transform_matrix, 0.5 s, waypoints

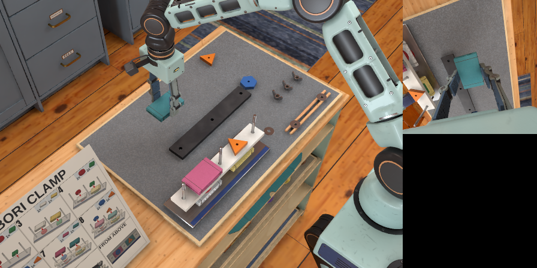R 619 80 134, 1 0 -100, 100 -3 1, 55. Base. Camera -1 648 1064, 40 -47 -79, -75 -66 0
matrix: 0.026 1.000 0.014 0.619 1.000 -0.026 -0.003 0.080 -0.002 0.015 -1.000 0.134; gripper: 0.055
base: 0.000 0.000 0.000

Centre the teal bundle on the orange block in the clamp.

matrix: 0.002 1.000 0.001 0.436 1.000 -0.002 0.000 0.041 0.000 0.001 -1.000 0.182; gripper: 0.045
